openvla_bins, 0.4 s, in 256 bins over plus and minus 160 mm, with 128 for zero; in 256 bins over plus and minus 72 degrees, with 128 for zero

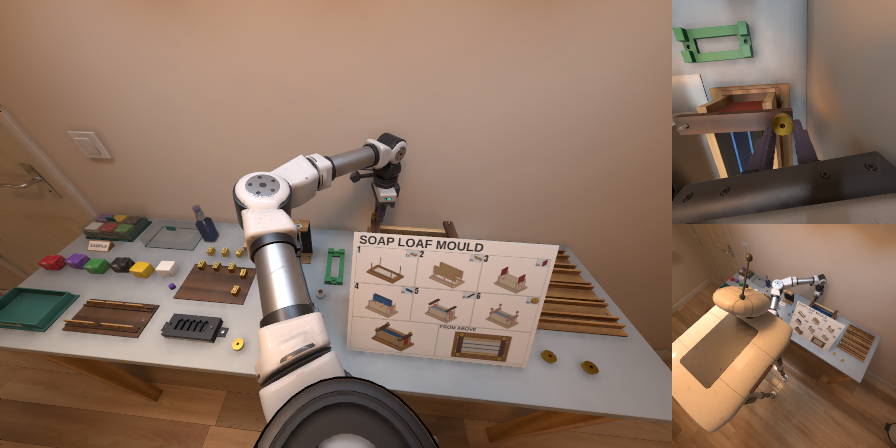R 137 -30 753, 0 72 69, -7 -69 72, 24. Base. Camera 1487, 0 -73 -68

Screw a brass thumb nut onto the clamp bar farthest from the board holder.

128 128 128 128 184 181 0 128 128 128
